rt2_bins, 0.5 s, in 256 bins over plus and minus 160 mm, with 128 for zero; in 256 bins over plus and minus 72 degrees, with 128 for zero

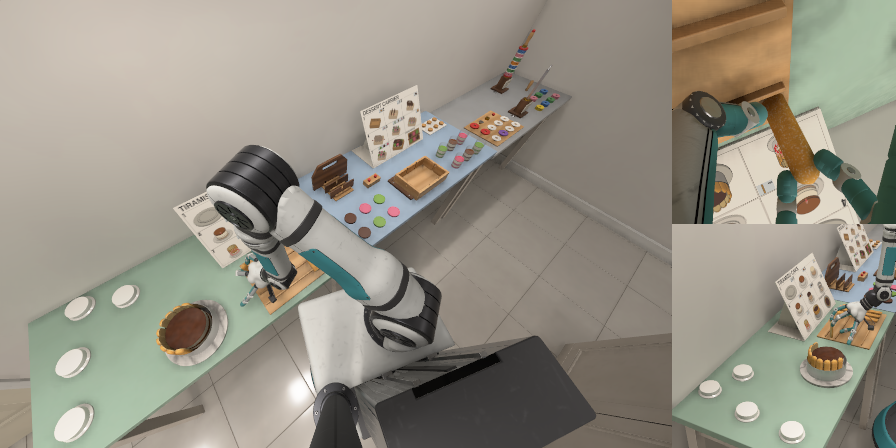R 405 376 65, 50 52 -69, 46 52 72, 54, tips 0 -35 147, 113 -36 129, 19 30 146, -18 30 146, -112 -37 130. Base. Camera 7 167 888, 51 -17 -84, -31 -95 0

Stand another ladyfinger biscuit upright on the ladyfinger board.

0 126 126 126 128 128 128 149 128 127 128 128 128 128 133 129 129 123 129 129 128 128 128 128 128 128
